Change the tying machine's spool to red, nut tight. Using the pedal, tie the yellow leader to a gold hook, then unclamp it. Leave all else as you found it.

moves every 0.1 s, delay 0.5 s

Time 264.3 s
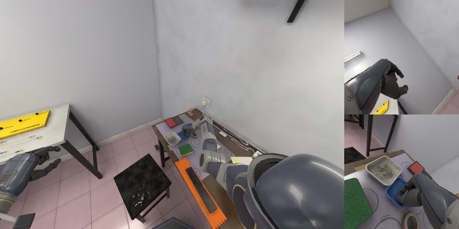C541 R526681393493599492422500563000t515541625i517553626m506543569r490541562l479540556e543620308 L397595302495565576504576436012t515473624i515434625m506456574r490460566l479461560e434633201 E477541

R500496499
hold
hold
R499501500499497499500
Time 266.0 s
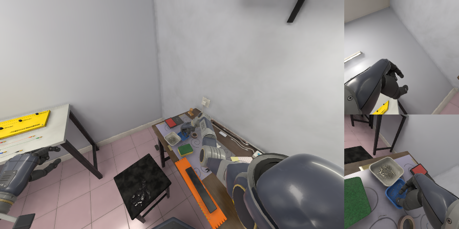C541 R525680394498599489417505555003t515534625i516559625m506543574r490540566l478539559e544616313 L397595302495565576504576436012t515473624i515434625m506456574r490460566l479461560e434633201 E477541

R499499498
hold
hold
hold
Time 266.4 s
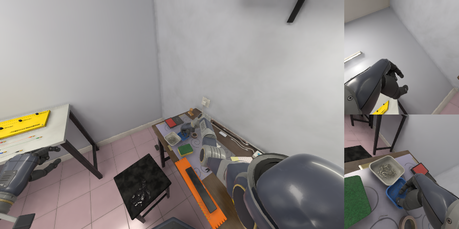C541 R525681394498599489417505555003t515534625i516559625m506543574r490540566l478539560e544616313 L397595302495565576504576436012t515473624i515434625m506456574r490460566l479461560e434633201 E477541

R500500499
R500501499
R500501499
R501501499
R501502499
hold
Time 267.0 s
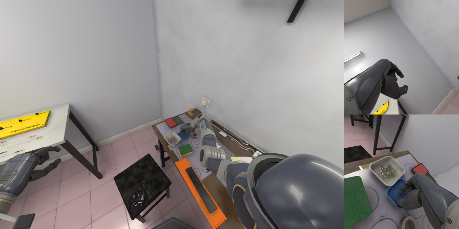C541 R525681393498599489417505555003t515534625i516559625m506543574r490540566l478539560e544616312 L397595302495565576504576436012t515473624i515434625m506456574r490460566l479461560e434633201 E477541

hold
hold
Ri500502501
R501502498
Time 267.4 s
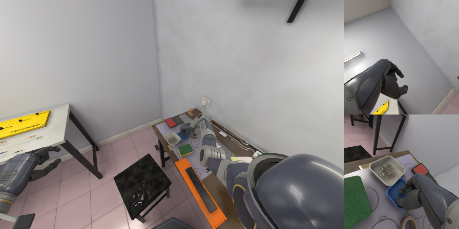C541 R525682394498599489417504555002t515534625i516559625m506543574r490540566l478539560e544616313 L397595302495565576504576436012t515473624i515434625m506456574r490460566l479461560e434633201 E477541

hold
hold
Ri499502500
Rt500505500i500497500
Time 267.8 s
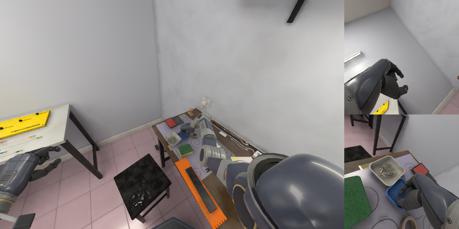C541 R525682394498599489417504555002t515534625i516558625m506543574r490540566l478539560e544616313 L397595302495565576504576436012t515473624i515434625m506456574r490460566l479461560e434633201 E477541

Rt500506500i500495500
Rt500506500
Rt500504500i501494500
R501503498t500504499i500496499m500500499
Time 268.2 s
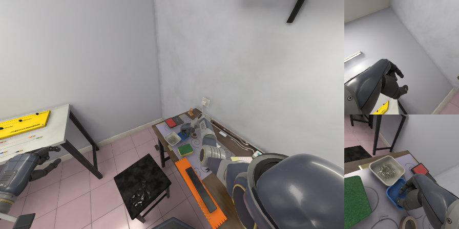C541 R525682394498599489417504555002t515534625i516559626m506543574r490540566l478539560e544616313 L397595302495565576504576436012t515473624i515434625m506456574r490460566l479461560e434633201 E477541

Rt500504498i501496498m500500498r500500498l501500498
Rm500500497r500500497
Rm500500497l501500498
R501503498m500500497r500500498l500501498
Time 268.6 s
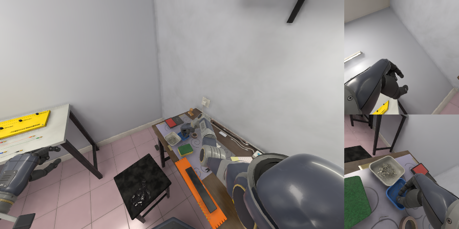C541 R525682394498599489417504555000t515538625i516556626m506543574r490540566l478539560e544616313 L397595302495565576504576436012t515473624i515434625m506456574r490460566l479461560e434633201 E477541

hold
hold
hold
hold
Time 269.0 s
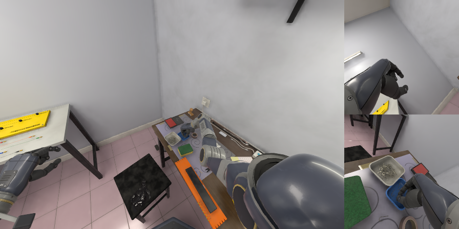C541 R525682394498599489417504555000t515541624i517554625m506543572r490540564l479539558e544616313 L397595302495565576504576436012t515473624i515434625m506456574r490460566l479461560e434633201 E477541

hold
hold
hold
hold
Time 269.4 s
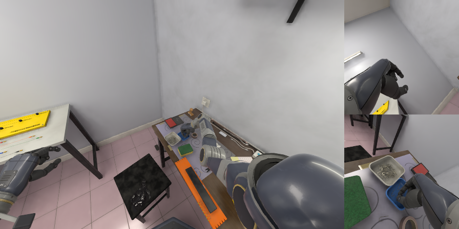C541 R525682394498599489417504555000t515541624i517554625m506543570r490540562l479540556e544616313 L397595302495565576504576436012t515473624i515434625m506456574r490460566l479461560e434633201 E477541

hold
hold
hold
hold
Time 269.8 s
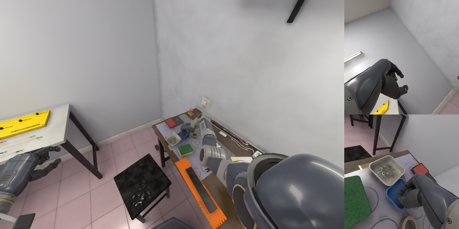C541 R525682394498599489417504555000t515541624i517554625m506543570r490540562l479540556e544616313 L397595302495565576504576436012t515473624i515434625m506456574r490460566l479461560e434633201 E477541

R501500499
R501499498
R500497498
R500493498r500501499
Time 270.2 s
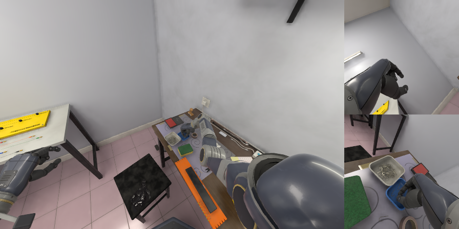C541 R525682394498599489417504555000t515541624i517554625m506543570r490540562l479540556e544616313 L397595302495565576504576436012t515473624i515434625m506456574r490460566l479461560e434633201 E477541

R500489499t500501501i500499501m500500505r500500504l500499504
R500487499t500502501i500497501
R500489499t500501500i500498500m500500503l500500502
Rt501505498i501494498m500500499r500500499l500500499
